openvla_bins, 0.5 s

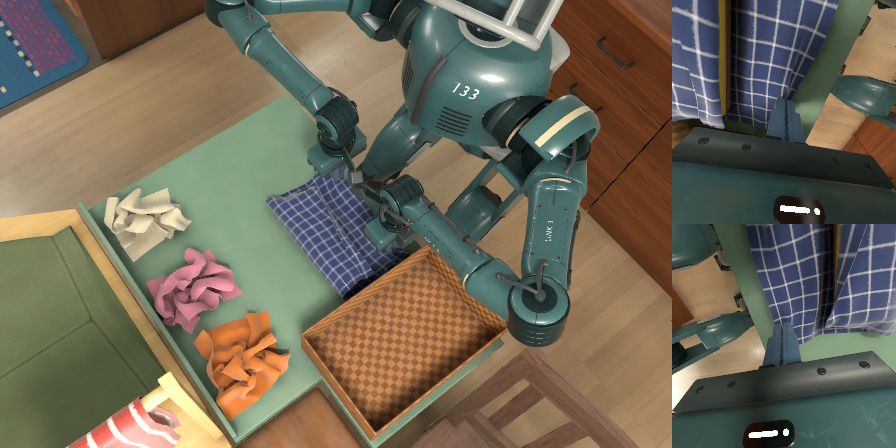R 2 -105 1342, 0 39 92, -80 55 -24, 1. L 106 38 1309, -4 41 91, 79 -54 28, 2. Base. Camera 1212, 4 -42 -91

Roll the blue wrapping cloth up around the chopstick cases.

124 126 115 131 131 126 0 124 124 108 133 134 126 0 128 128 128
